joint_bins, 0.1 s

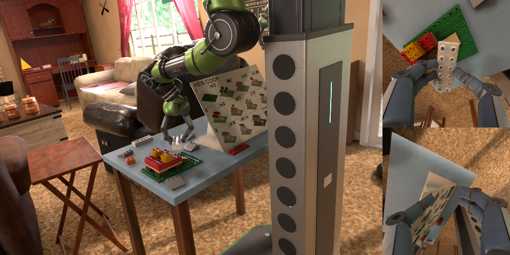R joints 56 -10 131 43 -111 114, 300 -419 342, 0 0 -100, -86 -50 0, 42, tips 0 -30 145, 12 30 146, -12 29 147. L joints 6 -24 103 21 -105 48, 246 219 108, 0 14 -99, -62 -78 -11, 25, tips 0 20 144, 12 -22 146, -12 -22 147. Torso joints 796. Base. Camera -513 735 462, 75 -58 -33, -64 -76 -13

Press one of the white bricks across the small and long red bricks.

128 128 128 128 128 128 86 128 128 128 128 128 128 128 128 128 138 131 126 130 129 133 20 128 128 128 128 128 128 128 128 128 128 128 128 128
